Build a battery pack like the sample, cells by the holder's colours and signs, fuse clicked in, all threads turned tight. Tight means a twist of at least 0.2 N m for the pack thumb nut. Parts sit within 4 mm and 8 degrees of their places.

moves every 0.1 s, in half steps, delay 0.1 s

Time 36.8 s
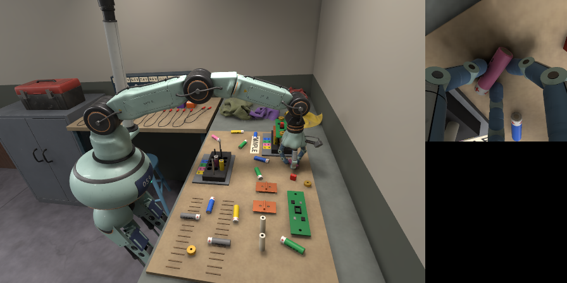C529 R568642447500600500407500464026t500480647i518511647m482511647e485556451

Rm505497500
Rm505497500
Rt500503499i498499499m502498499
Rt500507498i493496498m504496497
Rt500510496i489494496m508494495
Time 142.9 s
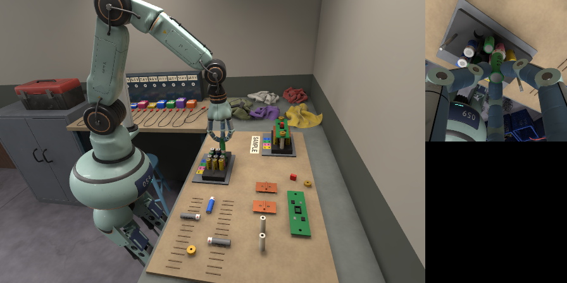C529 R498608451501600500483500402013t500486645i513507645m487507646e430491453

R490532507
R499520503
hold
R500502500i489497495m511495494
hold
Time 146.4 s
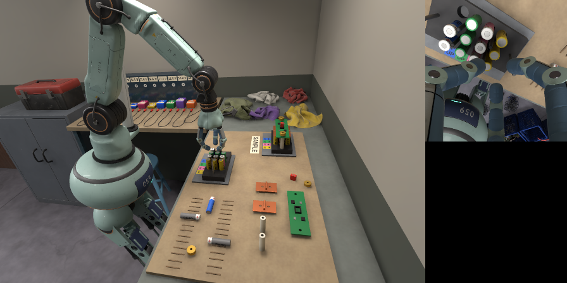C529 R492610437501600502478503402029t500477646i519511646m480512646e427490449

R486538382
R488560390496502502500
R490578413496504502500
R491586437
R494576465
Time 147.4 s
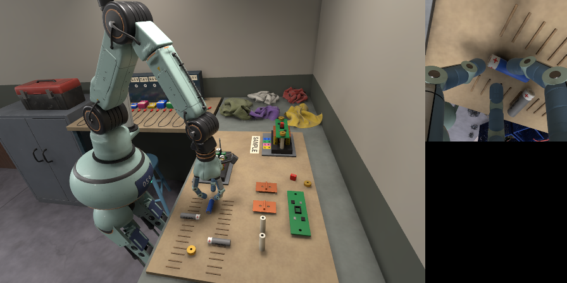C529 R488635402500600501475501403029t500477646i520512646m480512646e444503430

hold
hold
R502524508498496501500
R503546514498492501500t500504500i496497500m503498500
R504536512500494500500
R502514504t500504500m503498500
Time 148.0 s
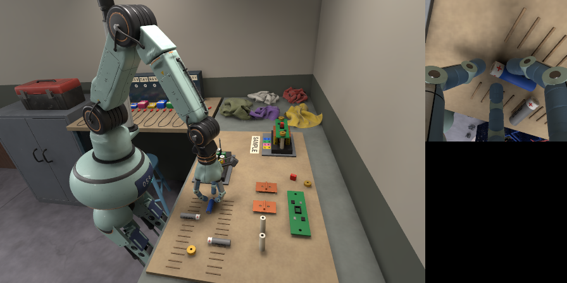C529 R488641404500600500478500403028t500478646i519511646m481511646e447505430

Rt500501500m501499500
Rt500502499i497499499m503498499
Ri497499499
R499498498
R497482495
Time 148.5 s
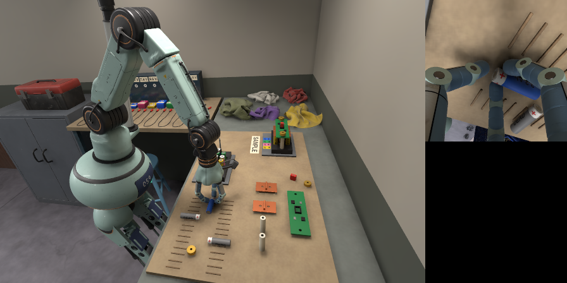C529 R488642404500600500478500402020t500483646i516509646m484509646e448506429

R496466488
R496460479505500497500
R496466473513500498500
R492474466529500495500
R491482460543500492500
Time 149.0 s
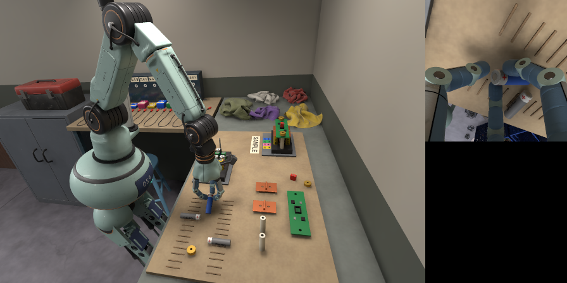C529 R487635401501600505478505402019t500483645i515508646m484509646e443503429

R492488457546500488500
R493492459539500489500
R492498457522500496500
R490504458
R495504476502500499500
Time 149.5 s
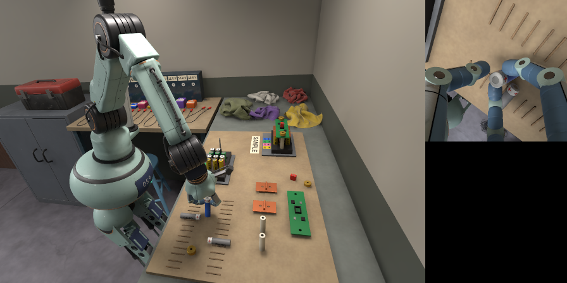C529 R485631390508592537480538410018t500483645i515508646m484508646e442509413

R498502492
hold
hold
R500500500
R500496500496500502500t500498501i500501500m500501500
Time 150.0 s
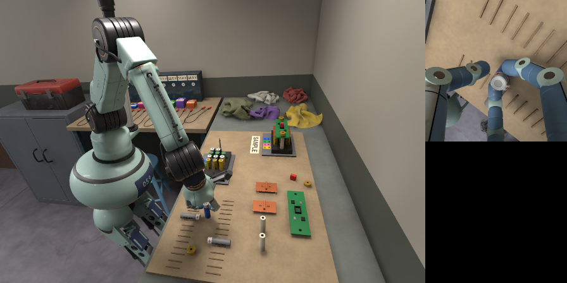C529 R484631387509592538480539410018t500483645i515508646m484508646e442511411

R501494502479500506500t500495501i503503500m498503500
R500492504458500510500t500496501m498502500
R500490504450500512500
R502492504452500511500t500504500i497498500m503498500
R503496501470500506500
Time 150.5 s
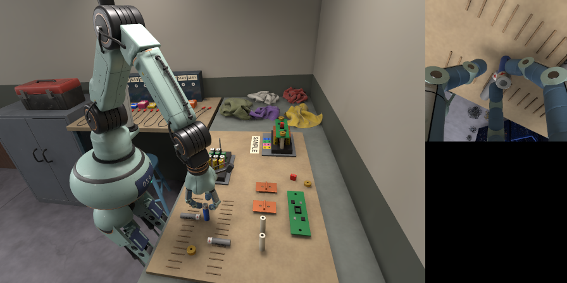C529 R484630387502600509478509403025t500479646i518510646m482510646e440504421

Rt500505500
R499500498498500501500t500502500i500501500m500501500
R500500500t500502499i496498498m504499498
Rt500505497i492496496m508496496
Rt500507496i488493494m512493494
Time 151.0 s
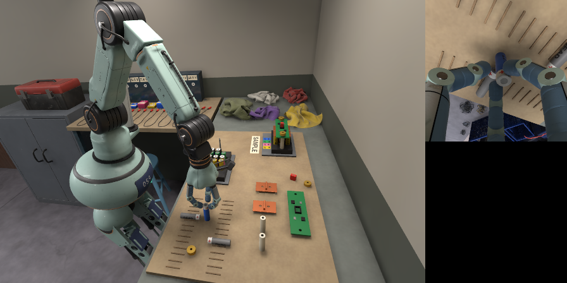C529 R485630386500600500478500402018t500485646i516508646m484509646e440502425

Rt500506497
Rm511496495
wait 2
Ri489498495
R500498500
R501486502500498500500
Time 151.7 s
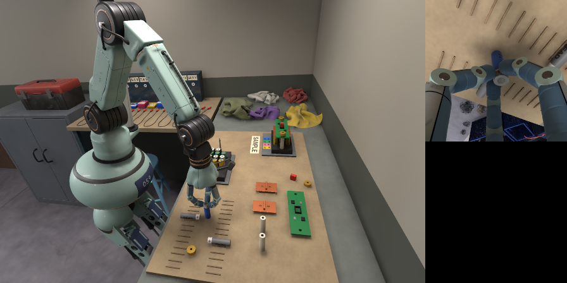C529 R485630386500600500478500402010t500490643i514504645m485505645e440502425

R501470506500494500500
R506446530500482500500
R513426558500472500500
R519422584500464500500
R525428604500460500500
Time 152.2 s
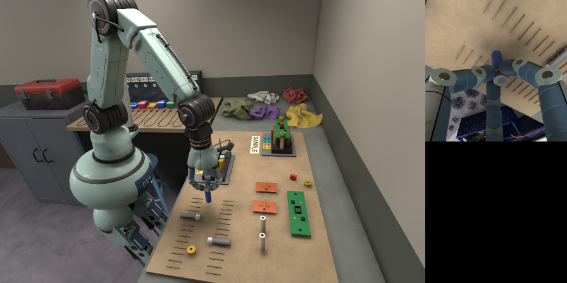C529 R487616395500600500494500400010t500490643i514504645m485505645e435497432

R529438613500458500500
R530448619501456502500
R531458625503458501500
R532470627503460501500
R531484630503458501500
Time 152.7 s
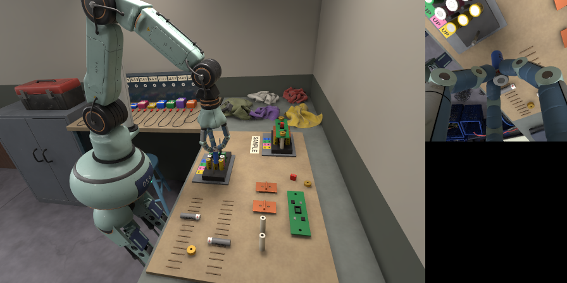C529 R495601430500600499536499407010t500491643i514504645m485505645e425489449

R531500630502458499500
R528528615502460499500
R525554595503464501500m511498495
R516562559503472501500
R508556525502484499500i489499495
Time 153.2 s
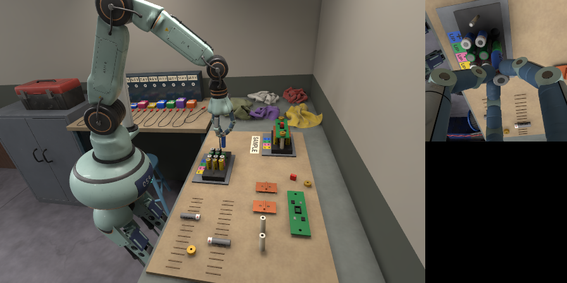C529 R502608457499600499564500423010t500491643i514504645m485505645e431492454

R503538505502494499500
R500522500502498499500
R500510500
hold
hold
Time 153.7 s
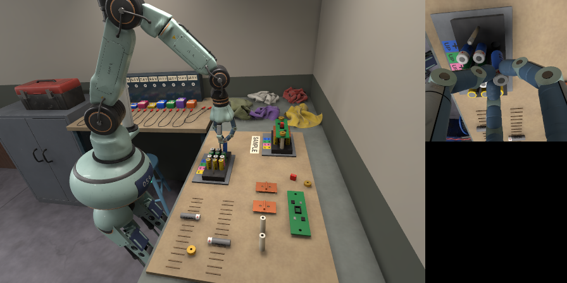C529 R502615459500600500568500427010t500491643i514504645m485505645e437494455

hold
R493518504496494493500
R488534508493486486500
R490534507496484488500
R496526502500484496500
R501520497500484500500
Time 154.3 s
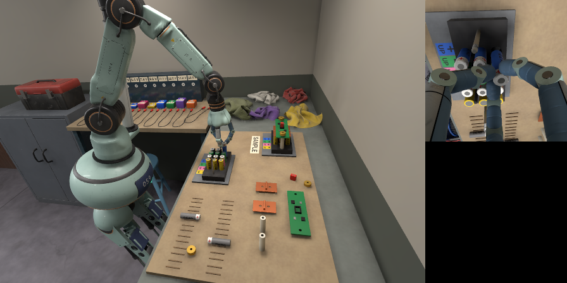C529 R501621460507600497573493432010t500491643i514504645m485505645e437494456

R502514499500486500500m511499496
R500512500500492500500i488498495m509501498
R499512498m508503499
hold
Ri488497495m507504500
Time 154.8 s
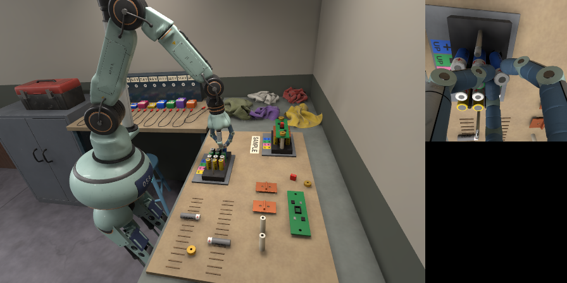C529 R501623459507600498580493440010t500490643i516505645m487502642e439495456

hold
Ri487496494m506505500
hold
R501506502m506506500
R501494502m507506501
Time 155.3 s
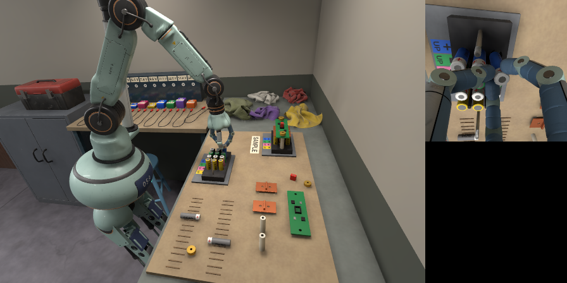C529 R501623459507600498580493440010t500490643i516505645m487502642e438495456

R502480499i487496494
R501470497i488498495m509498497
R500472500m510494494
R501482502
hold
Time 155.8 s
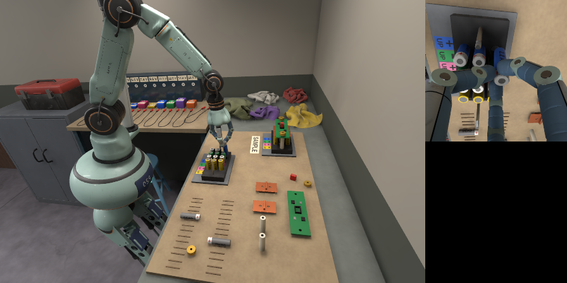C529 R501617459507600498580493440010t500491643i514502644m485507646e435493456

R500500500m511497495
hold
R499504498496498502500
R499510498491498509500
R498518501488496512500i491500496
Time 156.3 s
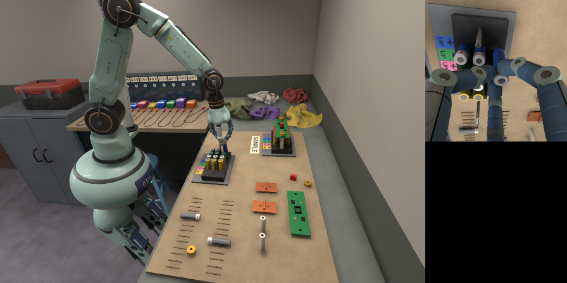C529 R501617459507600497580493440010t500491643i514502644m485507645e435493456

R501522502
R498524501496496502500
R497518499
R500514500500496500500
R502508499
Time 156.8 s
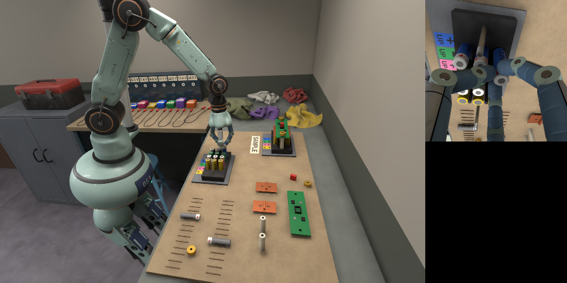C529 R500623459501600491582494443010t500491643i514502644m485507645e441497457

R500506500
hold
Ri490500496
Rm510497496
hold
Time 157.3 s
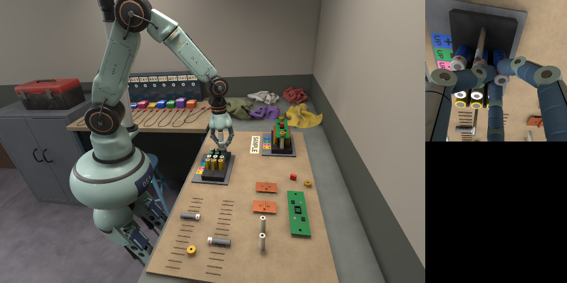C529 R500624459501600492583494444010t500491643i514502644m486508645e441497457

hold
Ri494500498m506497497
Ri498500499m502499499
Rt500498500i501501500m499501500
Rt500496500i503502500m497502500
hold
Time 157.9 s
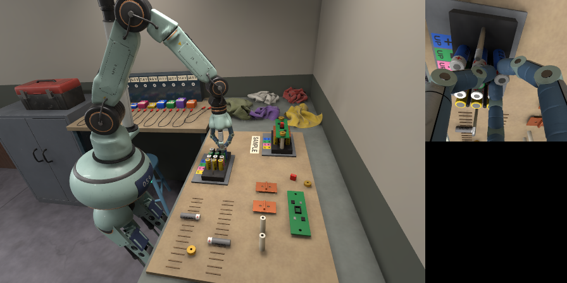C529 R500624459501600492583494444011t500491643i515502644m485508646e441497457

hold
Rt500495502i502504501
Rt500493503i502505502m499501501
R500496500t500494503i500506502
R500486500t500500501i495501500m504498499
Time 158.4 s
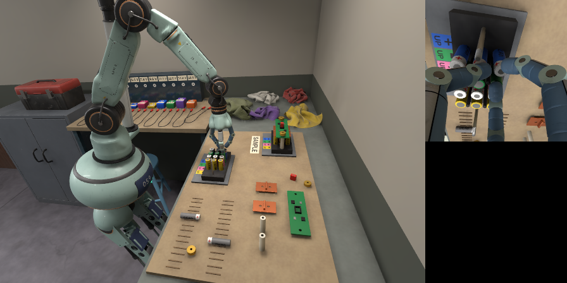C529 R500624459501600492583494444022t500483645i518507645m482510646e441497457

R504476491500498500500t500506498i490497496m510495495
R517470462502494499500t500510496i487493493m513492493
R532474430503490501500t500497502i503502502m498501502
R544482404503486501500t500494503i507504504
R551492392503484501500
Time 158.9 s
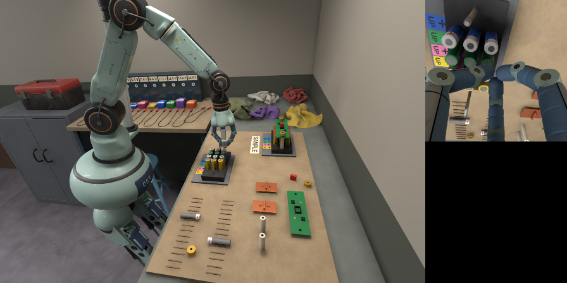C529 R504618451502600493585495448005t500488643i508505642m491505642e440496454

R552500389503482501500
R551506387503482501500m499501500
R553510387503482501500
R551514387500484500500
R551520387500484500500
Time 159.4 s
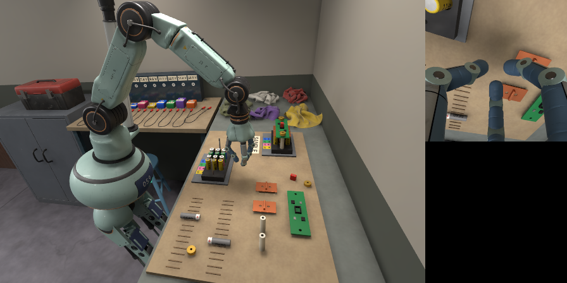C529 R518618421501600497593498462021t500481647i516509646m484509647e450504442

R549526393503484501500
R546536404503484501500
R537542421500486500500
R523544453499490498500
R512540479
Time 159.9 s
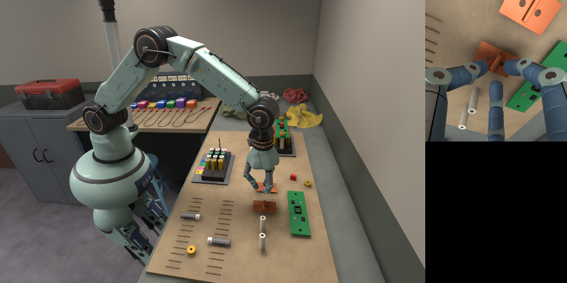C529 R531628393500600500597501477021t500481647i516509646m484510646e463523425

R504526494500498500500
R499514498
R500506500
hold
hold
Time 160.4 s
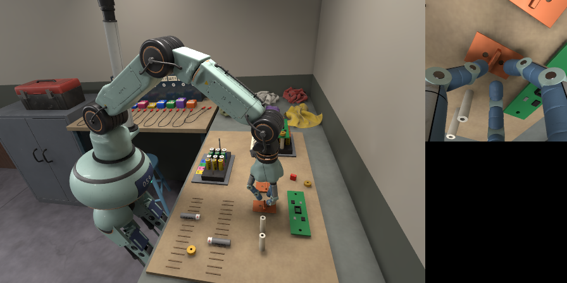C529 R532633391500600500598500478021t500481647i516509646m484510646e465525424

R501522502499498498500
R501542502
R500538500500498500500
R500518500t500505500i496498500m504498500
hold
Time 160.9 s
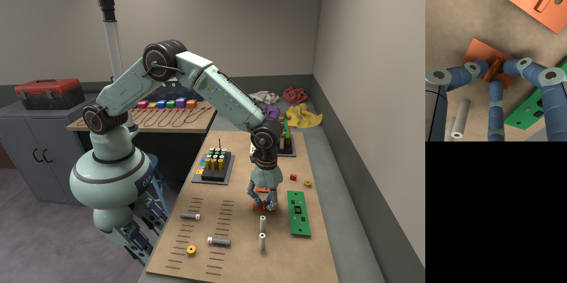C529 R532639391500600500598500480021t500481647i516509646m484510646e466528424

Rt500505500i496498500m504498500
R500502500t500505500i496498500m504497500
Rt500505500i496498500m504497500
Rt500501500i496497500m504497500
Rt500499500i495496500m500500499
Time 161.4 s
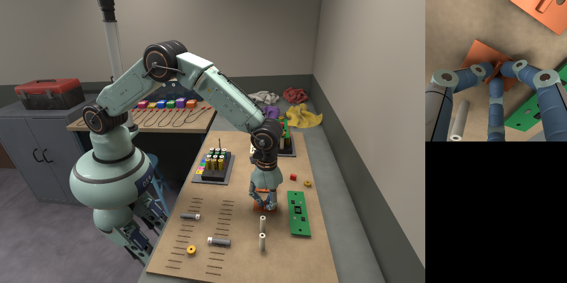C529 R532640391500600500598500480010t500488647i512507647m488507647e466528424

R500504500i495496499m499500499
Ri494496499
Rt500503499i497498499m501499500
Rt500506497i494496496m506496497
Rt500509496i491494493m510494495
Rt500510495i489492492m511494494
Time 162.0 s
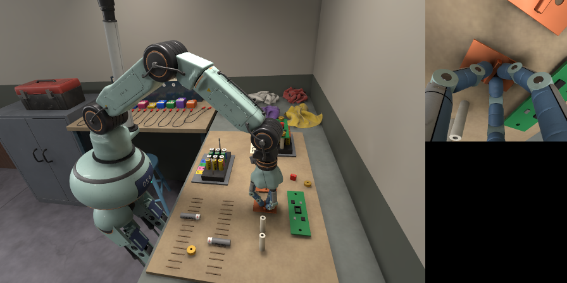C529 R532639392500600500598500480007t500487647i507506647m490506646e466528424

Ri491492494m508494496
R500500500i492492495
R498488501
R496474506
R480454528
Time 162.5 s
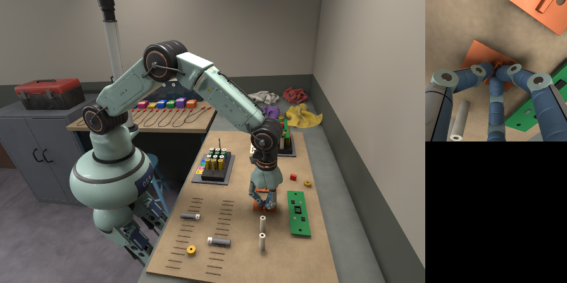C529 R532639391500600500598500480003t500488646i505505646m493505645e466528424

R461440555
R443434578i493491494
R433436589
R428438598501502502500
R426444602
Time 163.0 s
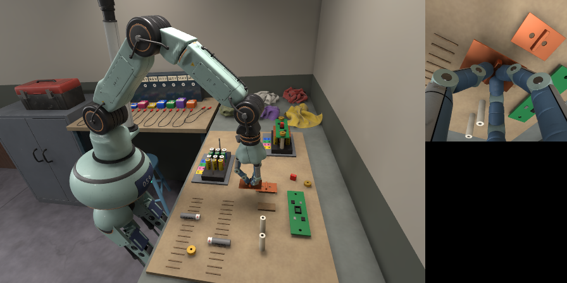C529 R518622410501600499598499480003t500488647i505505646m493505645e450505437

R424450603
R424458603m506494496
R426472602
R432488592
R453512563
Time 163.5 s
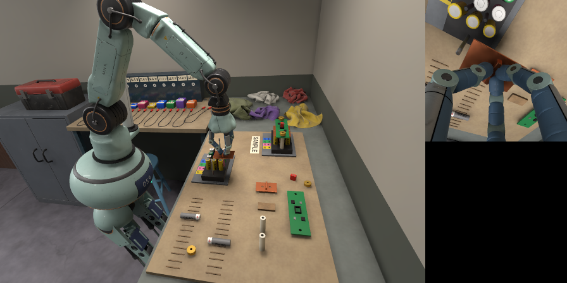C529 R500612435501600499598499479003t500487647i505505646m493505645e434493448

R477530534
R493530513i494491495
R499518503
R500508500
hold
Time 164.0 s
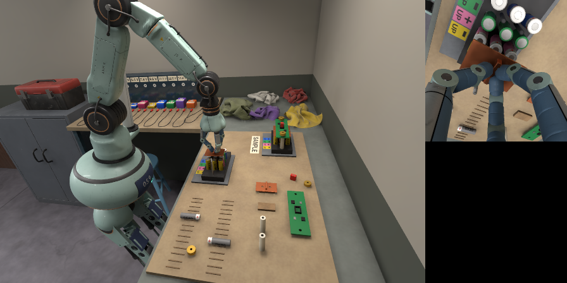C529 R493617444500600500598500479003t500487647i506504646m493505645e432492451

R500500500i491494494m508495495
hold
hold
R499504503498502505500
R498510505496502509500
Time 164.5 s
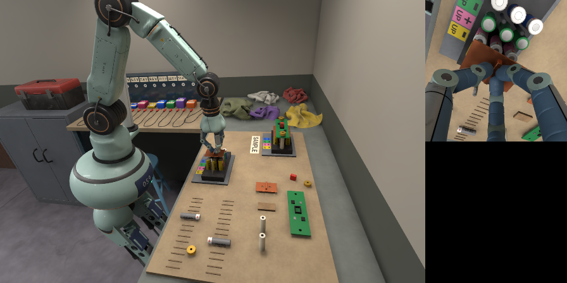C529 R493617444500600500598500479003t500487647i505505646m493505645e432492450

R500514504
R500514500499500503500
R500514500
R500512500
R500506500
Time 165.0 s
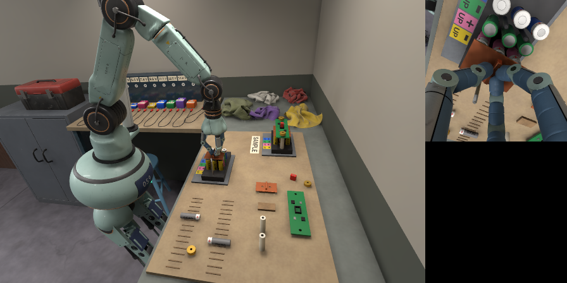C529 R493621444495600498597504478003t500487647i505505646m493505645e436494451

hold
Ri492492494
hold
Rt500507497i494494496m506496497
R500500500t500502499i498498499m502499499
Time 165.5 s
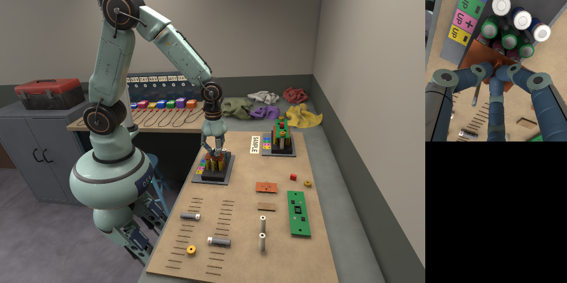C529 R493622444495600498598504478003t500487647i505505646m493505645e437494451

Rt500499500i501501500m499501500
Rt500497500i503502500m497502500
Rt500495500i504502500m496502500
hold
Rt500496500i502501500
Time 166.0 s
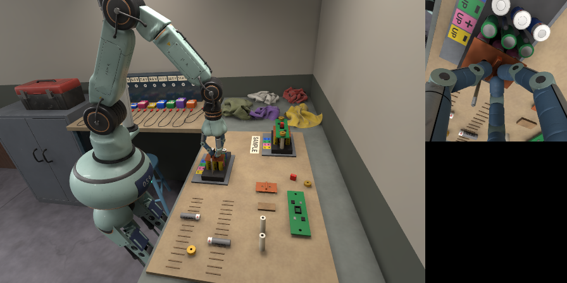C529 R493622444496600498598504478008t500485646i508507646m490507645e437494451

Rt500497500
R500498500t500497500i505503500m497501500
R502488499t500499500i506502500m496502500
R510478493i506502500m496502501
R539480474501500497500t500501500
